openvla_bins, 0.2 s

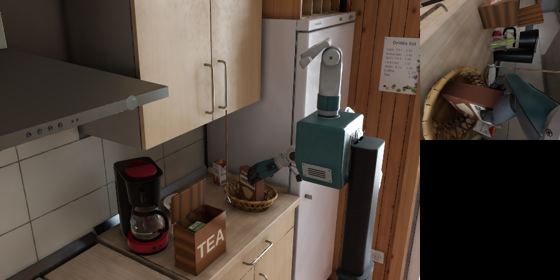R 213 184 1932, -37 45 81, -83 23 -51, 40, tips 16 18 124, 21 72 125, 4 73 125, -12 72 122, -28 71 109. Camera 985, -2 -94 -35

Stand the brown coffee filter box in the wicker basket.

128 129 128 129 128 129 66 128 128 128 128 128 128 128 128 128 128 128 128 128 128 128
